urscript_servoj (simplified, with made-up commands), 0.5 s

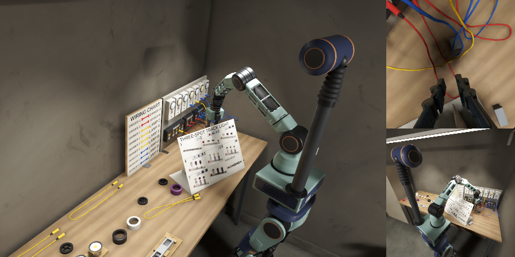R joints -3 55 -30 83 33 49 -17, 598 -165 107, 5 -1 -100, -36 -93 -1, 25. Torso joints 425. Base. Camera -354 1202 1036, 55 -69 -48, -74 -66 10
servoj([-0.0493, 0.9536, -0.5228, 1.4453, 0.5755, 0.8472, -0.2909])
rq_move(209)
set_torso([0.425])
set_base([0.000, 0.000, 0.0000])

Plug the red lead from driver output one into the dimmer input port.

servoj([-0.0379, 0.9812, -0.5043, 1.4432, 0.5870, 0.8133, -0.3003])
set_base([0.000, 0.000, 0.0004])
